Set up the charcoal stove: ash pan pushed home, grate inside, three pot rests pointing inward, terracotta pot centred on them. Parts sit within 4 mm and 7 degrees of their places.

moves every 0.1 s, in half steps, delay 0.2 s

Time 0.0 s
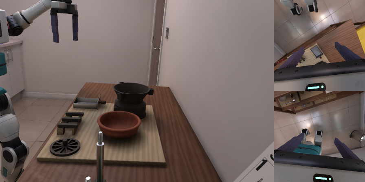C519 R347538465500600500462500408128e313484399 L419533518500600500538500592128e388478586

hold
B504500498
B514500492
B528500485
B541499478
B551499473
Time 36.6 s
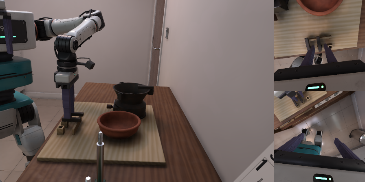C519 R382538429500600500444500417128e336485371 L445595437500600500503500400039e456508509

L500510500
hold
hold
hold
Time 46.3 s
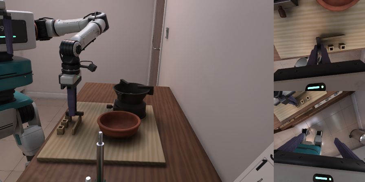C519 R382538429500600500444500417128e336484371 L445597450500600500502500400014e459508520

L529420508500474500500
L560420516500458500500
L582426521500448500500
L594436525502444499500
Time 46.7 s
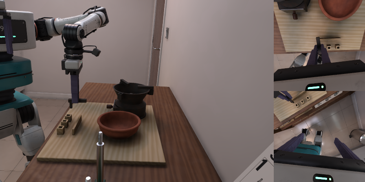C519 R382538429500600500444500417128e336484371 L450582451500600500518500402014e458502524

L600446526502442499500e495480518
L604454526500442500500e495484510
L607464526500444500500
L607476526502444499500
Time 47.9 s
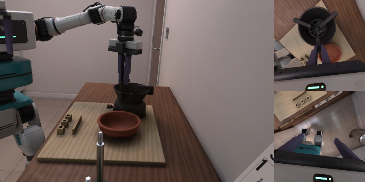C519 R382538429500600500444500417128e336485371 L495565462500600500588500452014e457499527

L500504500
L499508498
L500514500
L500518500
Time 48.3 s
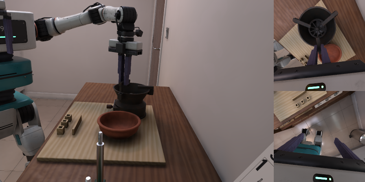C519 R382538429500600500444500417128e336485371 L495566462500600500588500452014e457499527

L500520500
L500520500
L500520500
L500518500
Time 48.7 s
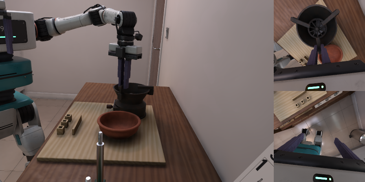C519 R382538429500600500444500417128e336485371 L495570462500600500588500452014e458500527

L500512500
L500506500
hold
hold
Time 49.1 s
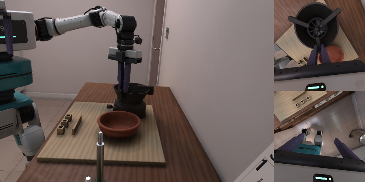C519 R382538429500600500444500417128e336485371 L495574462500600500588500452014e459502527

hold
L500500500502500499531
hold
hold
hold
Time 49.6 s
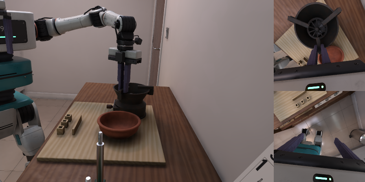C519 R382538429500600500444500417128e336485371 L495574462500600501588500452023e458502527

hold
hold
L500490500
L500472500
L495462496499504498500
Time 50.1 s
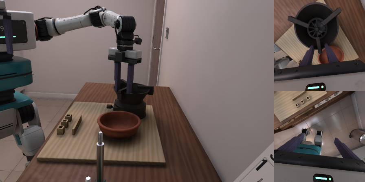C519 R382538429500600500444500417128e336485371 L495574462500600501588500452045e458502527

L485464488496512493500
L470488476489522483500
L453522461483534478500
L447552455479540475500
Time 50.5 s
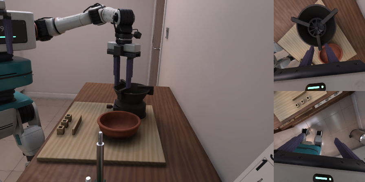C519 R382538429500600500444500417128e336485371 L493567460505600498584495447045e458498531

L455574455476542477500
L467576464479534482500e508528531
L483558478484522489500e506524517
L495534489492512495500e504516509
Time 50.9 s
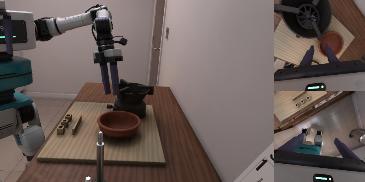C519 R382538429500600500444500417128e336485371 L483577451518596481565474429045e459501537

L499516498497504499500e502508503
hold
hold
hold
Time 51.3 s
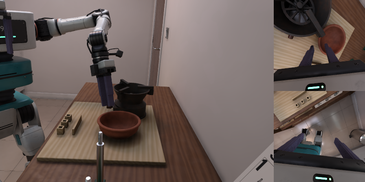C519 R382538429500600500444500417128e336484371 L481586448521594472556465425045e460504540

L506518494500502500500
L511536488
L513546487500502500500
L513546487
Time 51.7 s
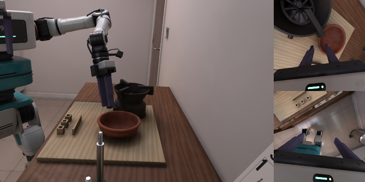C519 R382538429500600500444500417128e336484371 L482588447520594471555465424045e460506538

L507538488
L505526492
L502512496
hold
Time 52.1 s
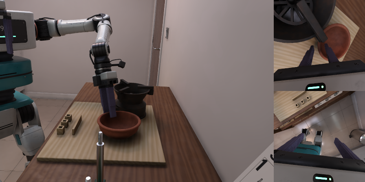C519 R382538429500600500444500417128e336484371 L484597445520594471554465424045e461511534

L500500500
hold
L500500500500500500460
L500500500500500500460
L500500500500500500460
hold
L500500500500500500460
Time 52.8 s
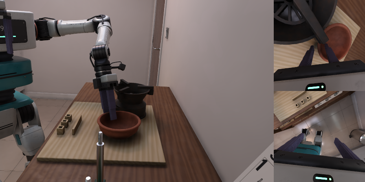C519 R382538429500600500444500417128e336484371 L484599444520594471554465424045e461511534

hold
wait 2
L499496498
L498480494
L496458491500498500500
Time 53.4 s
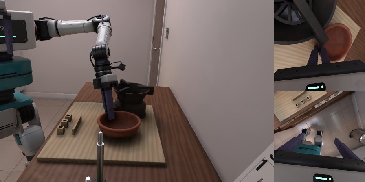C519 R382538429500600500444500417128e336484371 L484599444520594471554465424012e461511534

L496426486
L494400490498496497500e489450505
L496388500496494498500e487446513
L498390516497492499500e487454528
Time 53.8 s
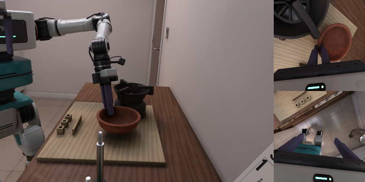C519 R382538429500600500444500417128e336484371 L483588442520594473556466424012e460504533

L504400540497492499500e486460545
L510412560499492498500
L515430578499492498500
L518446591499492498500
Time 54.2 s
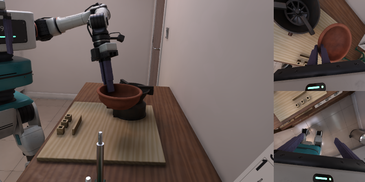C519 R382538429500600500444500417128e336485371 L483565448522594473560466428012e456495542

L520464601499492498500
L522480605499492498500
L522498605499492498500
L521512599500492500500
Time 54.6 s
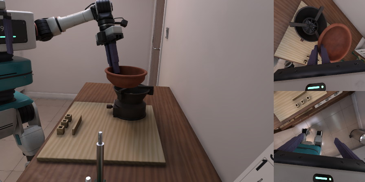C519 R382538429500600500444500417128e336485371 L487555466524594475564465431012e454495556

L515522571500494500500
L509524540499496498500
L504514517
L500502504
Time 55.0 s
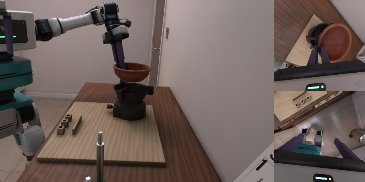C519 R382538430500600500444500417128e336485371 L491558487525594476568466435012e449504574

hold
hold
L500506500498500497500e497496502
L500514500
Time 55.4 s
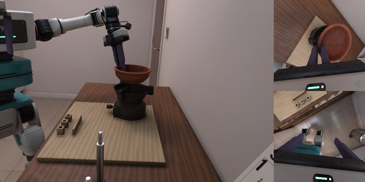C519 R382538429500600500444500417128e336485371 L491559489525594476568466435012e448504575

L500514500498500497500
L500514500
L500512500
L500508500
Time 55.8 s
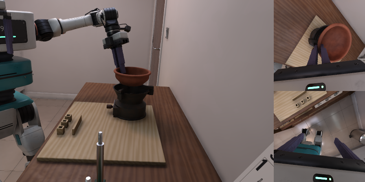C519 R382538429500600500444500417128e336485371 L491563489526593476568465435012e448504576

hold
hold
L500502500500500500536
hold
hold
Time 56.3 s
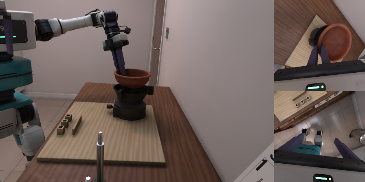C519 R382538429500600500444500417128e336484371 L491564489526593476567464435012e448505576

hold
hold
hold
L498498501
